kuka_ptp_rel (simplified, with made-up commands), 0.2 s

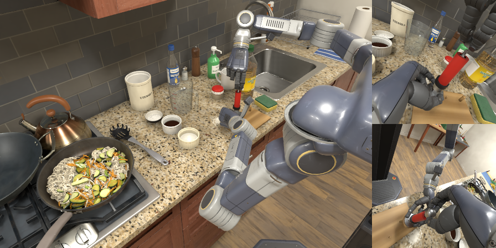R joints 28 89 -81 62 122 -95 -88, 503 -97 219, 3 2 -100, -58 82 0, 17, tips 16 29 124, 24 62 126, 6 60 125, -10 43 56, -22 42 51. L joints 36 33 -95 94 -13 -35 122, 504 -93 79, 23 -84 -49, -97 -26 -1, 16, tips 18 -25 125, 16 -69 125, 6 -43 73, -10 -40 65, -22 -39 59. Torso joints 695. Base. Camera -38 622 759, 60 -48 -64, -66 -75 -4

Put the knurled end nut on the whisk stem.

R: PTP_REL {A1 -0.11, A2 -0.22, A3 -0.06, A4 -0.02, A5 -0.18, A6 0.18, A7 -0.04}
R: GRIP(1.4)
L: GRIP(16.4)
